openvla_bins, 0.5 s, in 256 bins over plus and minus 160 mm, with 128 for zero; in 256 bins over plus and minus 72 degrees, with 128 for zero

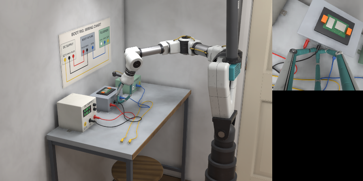R -108 67 2246, -34 81 48, 50 -28 82, 6, tips 0 -11 198, 1 7 197, -8 6 197. Base. Camera 914, -1 -93 -36

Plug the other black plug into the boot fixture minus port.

134 127 125 128 128 128 18 128 114 132 138 138 133 112 137 134 128 128 128
